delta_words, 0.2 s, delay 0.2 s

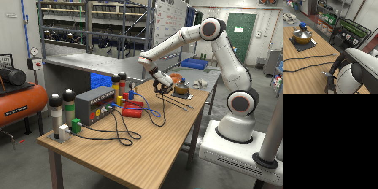R 174 442 1223, 0 97 25, 100 1 -3, 0, tips 24 52 154, 26 79 156, 9 62 89, -14 59 80, -31 59 72. Base. Camera 531, 3 35 94, 100 -8 0

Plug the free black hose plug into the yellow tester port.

R up 6 away 1 tipaway 0t505527485i506475483m500501499r499502499l500501499 B500500500
